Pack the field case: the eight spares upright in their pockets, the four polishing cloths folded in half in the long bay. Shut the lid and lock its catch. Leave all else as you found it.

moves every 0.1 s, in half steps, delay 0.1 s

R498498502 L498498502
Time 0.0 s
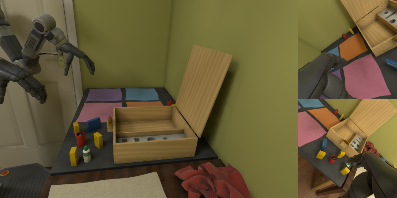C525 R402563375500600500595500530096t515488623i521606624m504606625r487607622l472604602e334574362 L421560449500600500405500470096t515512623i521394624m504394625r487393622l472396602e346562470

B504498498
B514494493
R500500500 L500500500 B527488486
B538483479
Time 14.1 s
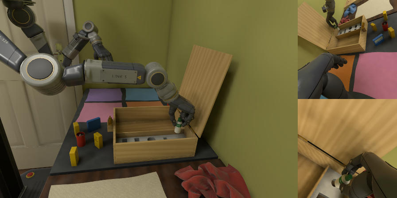C525 R535590391501600510598497518016t515528624i524560625m507559625r490543556l478541551e432538360 L438565485500600500429500571096t515512623i521394624m504394625r487393622l472396602e376571490

R506542501
R500532500
R496516499t501511498i499494498m499495498
Rt501508498i499495498m499496498
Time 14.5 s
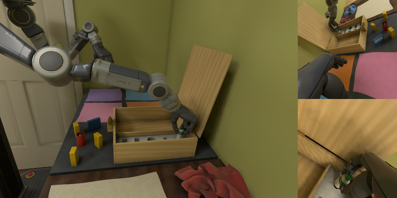C525 R537599391501600509598497518016t515528624i524560625m507559625r490543556l478541551e435534368 L438565485500600500429500571096t515512623i521394624m504394625r487393622l472396602e376571490

R496498499
Rm500496498
hold
hold
hold
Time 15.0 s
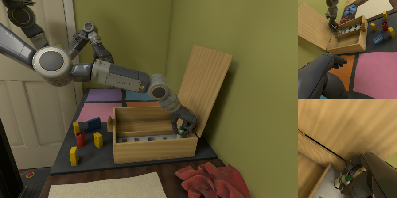C525 R537599391502600509598497518017t515527624i524560625m506559625r490543556l478541551e435534368 L438565485500600500429500571096t515512623i521394624m504394625r487393622l472396602e376571490

R494496499
hold
hold
R496496499
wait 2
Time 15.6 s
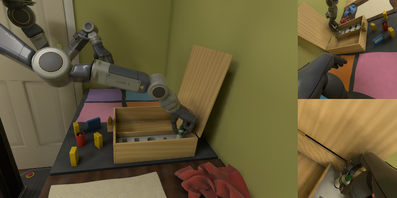C525 R537599391502600509598497518017t515527624i524560625m506559625r490543556l478541551e435534368 L438565485500600500429500571096t515512623i521394624m504394625r487393622l472396602e376571490

R496500499
R496502499498502498500
R496504501t500510498i499496499m500497499
R496506501498500500500
R496508499498500500500
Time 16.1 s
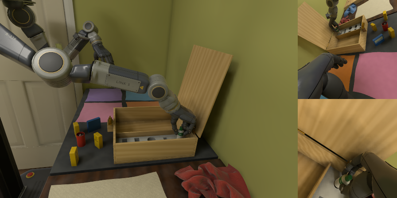C525 R537599391502600508599496517017t515527624i524560625m506559625r490543556l478541551e435535368 L438565485500600500429500571096t515512623i521394624m504394625r487393622l472396602e376571490

R496512499t500511497i499495499
R496514501t500513497m500497499
R496516501t500515496i499494498
R494520499t500516496
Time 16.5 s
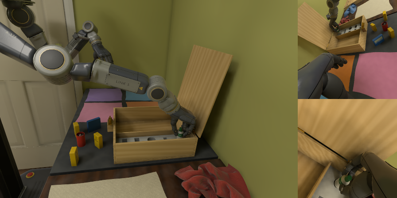C525 R538600391504600507598495517016t515526624i523559625m506557624r490543556l478541551e436533370 L437565485500600500429500571096t515512623i521394624m504394625r487393622l472396602e376571490

R492524500t501515496m500497498
R492524500
R492524500
hold
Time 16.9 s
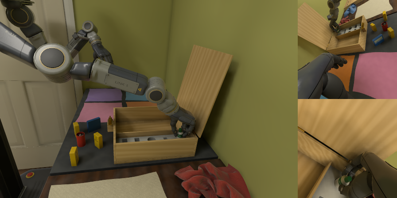C525 R538601391505600507598494516016t516525625i523558625m506555624r490543556l478541551e436533371 L437565485500600500429500571096t515512623i521394624m504394625r487393622l472396602e376571490

hold
hold
hold
R491516498
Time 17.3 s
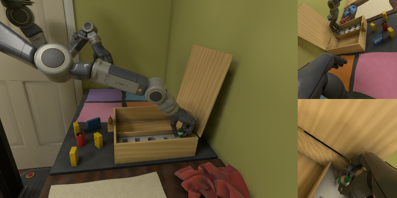C525 R538602391506600507598493517016t517525625i523557625m506555624r490543556l478541551e436533372 L437565485500600500429500571096t515512623i521394624m504394625r487393622l472396602e376571490

hold
hold
R489512494
hold
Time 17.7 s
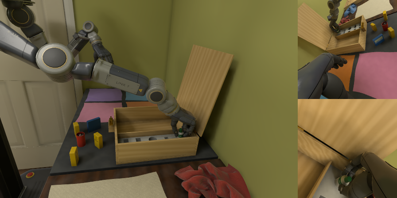C525 R538602392506600507598493517016t517525624i523558625m506556624r490543556l478541551e436533372 L438565486500600500429500571096t515512623i521394624m504394625r487393622l472396602e376571490

hold
hold
hold
Rt499492500i500499500m500499500l501500500
Rt499490500
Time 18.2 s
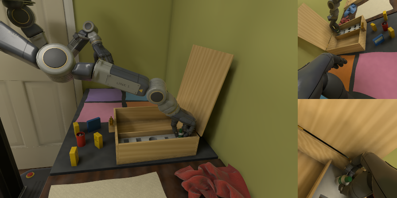C525 R538602392505600507598494517016t517526624i523559625m506557624r490543556l478541551e436533372 L438565485500600500429500571096t515512623i521394624m504394625r487393622l472396602e376571490

Rt499489500m500499500
Rt499489500i500499500m500501500
Rt500497500
Rt500501500
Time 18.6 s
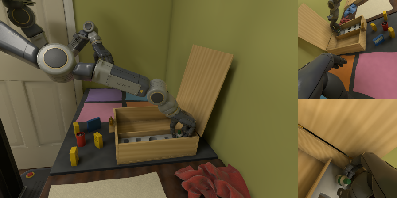C525 R538603391503600507598495517027t515515624i524559625m506556625r490543556l479541551e436533372 L438565485500600500429500571096t515512623i521394624m504394625r487393622l472396602e376571490

Rt500504500
Rt500503500
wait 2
R494498501
R495492503
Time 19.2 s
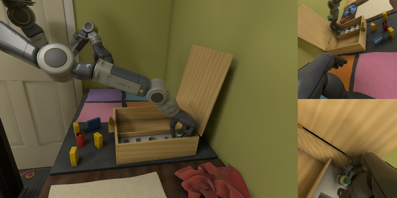C525 R538603391503600507598496517026t515517624i524560625m506557625r490543556l479541551e436532372 L438565485500600500429500571096t515512623i521394624m504394625r487393622l472396602e376571490

R497488505
R497486505i500500499
R497484505i500501500
R497486503
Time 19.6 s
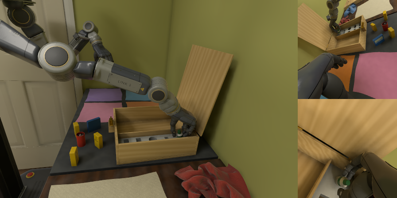C525 R538602392502600507599496517026t515517624i524559625m506557624r490543556l479541551e437532372 L438565485500600500429500571096t515512623i521394624m504394625r487393622l472396602e376571490

hold
hold
hold
hold
R496478499t500508500i500509500m500512501r500497510l501498508
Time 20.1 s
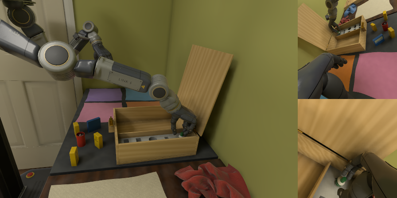C525 R539600393502600507599497517026t515517624i524560625m506557624r490543556l479541551e437531372 L438565485500600500429500571096t515512623i521394624m504394625r487393622l472396602e376571490

R494456499
R489434498
R483422498r500500502l500500502e495504450
R466428505500506500500r500500501l500500501e486514448
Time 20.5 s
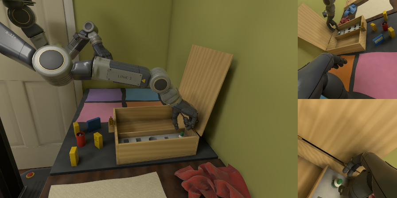C525 R538592392502600507599496517029t516524624i524568625m506568625r490540565l479539559e435534366 L438565485500600500429500571096t515512623i521394624m504394625r487393622l472396602e376571490

R443444513498514500500
R427470520498518502500
R417490524498520502500
R413500525498522502500
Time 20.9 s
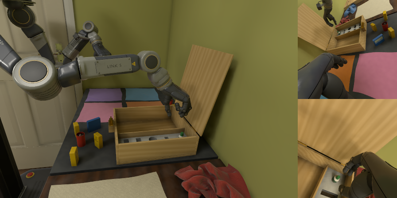C525 R527580394503600506600497508029t516525624i524569625m506569625r490540566l479539560e429540355 L438565485500600500429500571096t515512623i521394624m504394625r487393622l472396602e376571490

R413502525498522502500
R415502525498522502500
R415500525498522502500e471532500
R413502525498522502500e474528504
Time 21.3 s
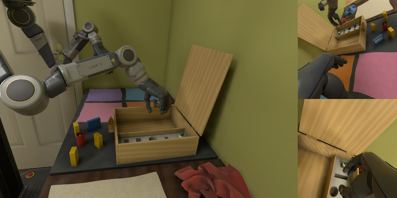C525 R509580400503600505600498491029t516525624i524569625m506569625r490540566l479539560e421551352 L438565485500600500429500571096t515512623i521394624m504394625r487393622l472396602e376571490

R413502523498522502500
R415502525498522502500
R413502525498522502500
R413502525499522504500
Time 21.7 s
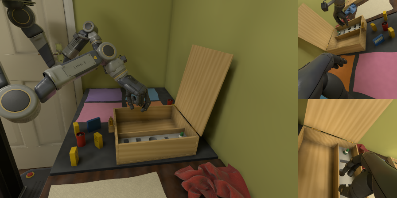C525 R490581405503600504597498474029t516525624i524569625m506569625r490540566l479539560e414558354 L438565485500600500429500571096t515512623i521394624m504394625r487393622l472396602e376571490

R413502525497520505500e486516521
R415502525497520503500e489514523
R415502525498522502500e488516527
R413504525498522502500e488516531
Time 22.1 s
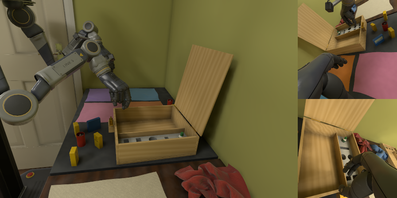C525 R472581410502600502591499458029t516525624i524569625m506569625r490540566l479539560e410562358 L438565485500600500429500571096t515512623i521394624m504394625r487393622l472396602e376571490

R418502526498520502500e474524547
R440500524498516502500e439542575
R458504513498510502500e423544578
R464510506497508503500e433532560
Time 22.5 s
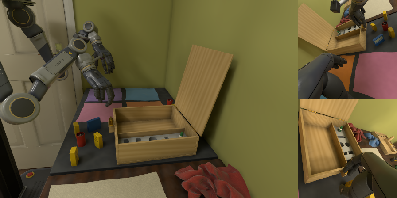C525 R456581415502600502583500445029t516525624i524569625m506569625r490540566l479539560e402569369 L438565485500600500429500571096t515512623i521394624m504394625r487393622l472396602e376571490

R468508505498508500500e445520547
R471506506498508500500e450512544
R469518507498512500500e452510533
R463546510500520500500e458508515
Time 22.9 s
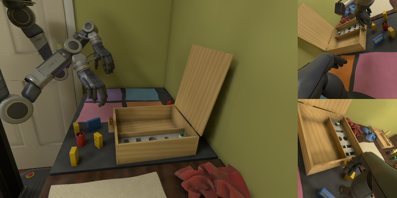C525 R449582417501600500580500440029t516525624i524569625m506569625r490540566l479539560e388574380 L438565485500600500429500571096t515512623i521394624m504394625r487393622l472396602e376571490

R466560512500522500500
R477554509500518500500
R487536505500512500500
R494516501
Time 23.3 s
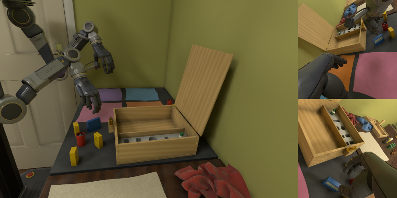C525 R442593419500600500570499429029t516525624i524569625m506569625r490540566l479539560e381576381 L438565485500600500429500571096t515512623i521394624m504394625r487393622l472396602e376571490

hold
hold
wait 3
R502500498
hold
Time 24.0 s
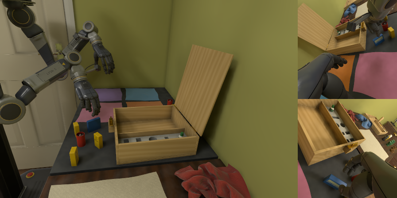C525 R442596419500600500569500427029t516525624i524569625m506569625r490540566l479539560e381576381 L438565485500600500429500571096t515512623i521394624m504394625r487393622l472396602e376571490

hold
hold
R498506500
R498514500
R498524498
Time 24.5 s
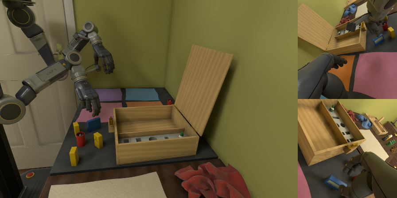C525 R442596419500600500569500427029t516525624i524569625m506569625r490540566l479539560e380576381 L438565485500600500429500571096t515512623i521394624m504394625r487393622l472396602e376571490

R498530498
R500532498
R500532498
R498526498
